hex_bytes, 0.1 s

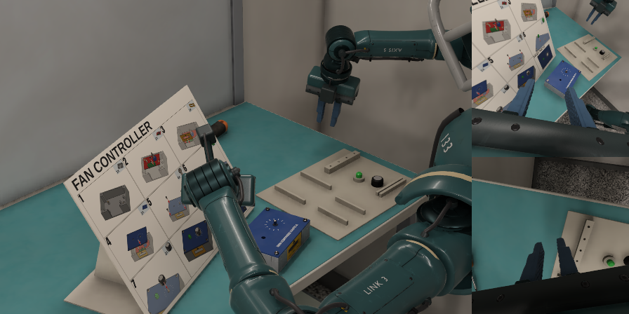R 196 831 1639, -8 97 21, 92 16 -37, 22. L -34 699 1109, 6 58 81, 100 0 -8, 50. Base. Camera 1783, -1 49 87, 100 2 0

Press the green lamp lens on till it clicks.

7B18647EA8788516C5CC98008008008008008008C5800800800
